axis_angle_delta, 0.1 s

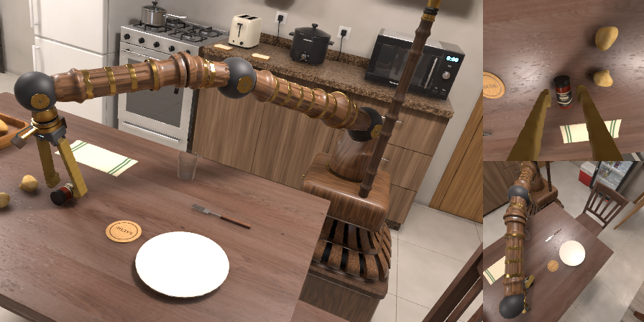R 778 875 48, 0 -26 -96, 100 0 0, 73. Camera 48 1678 735, 24 -86 -46, -92 -35 17

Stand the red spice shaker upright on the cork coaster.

position: 0.0 0.0 -0.6; rotation: 0.71 -0.15 -0.69 0.7; gripper: 3.3
